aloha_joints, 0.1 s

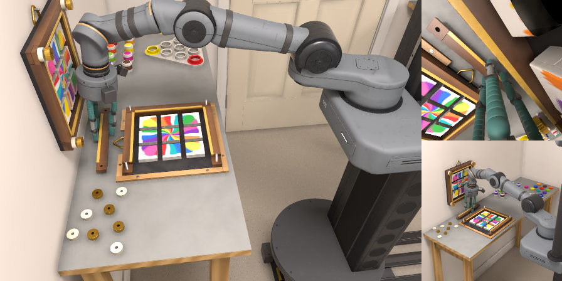R joints 19 -12 70 35 -21 79 -122, 763 -116 25, 15 0 -99, 99 4 15, 40. Torso joints 700. Camera 544 667 700, -9 -72 -69, -99 12 0
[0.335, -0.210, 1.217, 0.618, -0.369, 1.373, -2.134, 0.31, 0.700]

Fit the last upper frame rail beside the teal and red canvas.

[0.335, -0.210, 1.220, 0.618, -0.368, 1.370, -2.133, 0.22, 0.700]
